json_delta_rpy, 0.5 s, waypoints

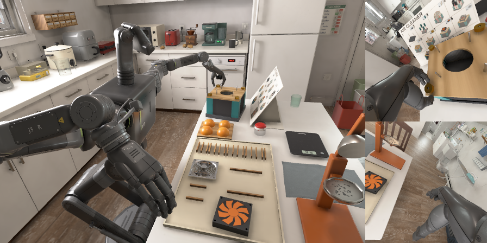R 274 -455 1068, 0 0 -100, 94 -35 0, 96, tips 15 -12 123, 21 106 124, 4 106 125, -13 107 122, -28 104 102. L 347 731 918, 1 0 -100, -97 -23 -1, 36, tips 15 -22 124, 24 -72 125, 6 -72 125, -10 -40 65, -21 -38 59. Base. Camera 444 -799 1452, -21 86 -47, 98 20 -6

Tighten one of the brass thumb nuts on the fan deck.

{"right": {"position": {"x": 0.1, "y": 0.0, "z": 0.0}}, "left": {"position": {"x": 33.1, "y": -8.6, "z": 51.2}, "rotation": {"roll": 0.1, "pitch": -0.1, "yaw": 9.9}, "grip": 0.36, "thumb": {"thumb_x": 0.5, "thumb_y": -0.4, "thumb_z": -0.1}, "index": {"index_x": 0.0, "index_y": 0.2, "index_z": 0.0}, "middle": {"middle_x": -0.7, "middle_y": -0.4, "middle_z": -0.4}, "ring": {"ring_x": 0.0, "ring_y": 0.0, "ring_z": 0.4}, "little": {"little_x": 0.1, "little_y": -0.1, "little_z": 0.7}}}
